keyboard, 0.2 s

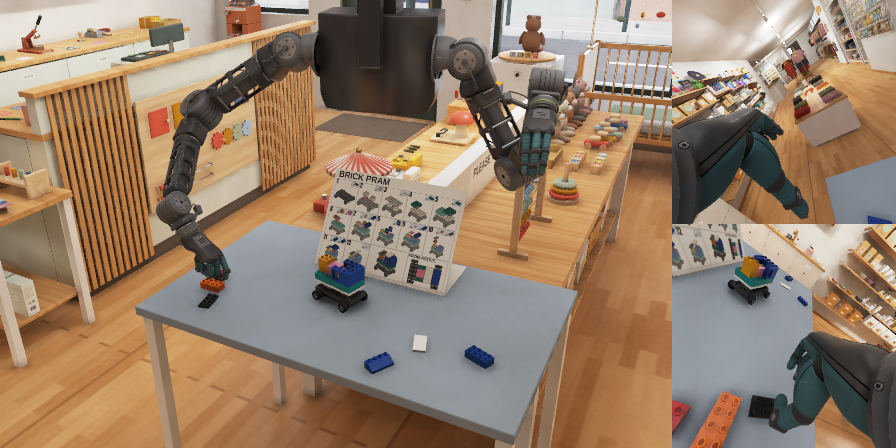R -355 886 1556, 1 100 1, 81 0 -58, 27, tips 16 18 106, 16 75 108, 6 44 74, -10 40 66. L 399 493 1308, -11 94 -32, 28 34 90, 96, tips 15 12 123, 21 -106 124, 4 -106 125, -13 -107 122. Base. Camera 959, -1 42 91, 100 2 0

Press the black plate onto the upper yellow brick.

R> a13 f24 s1 q8
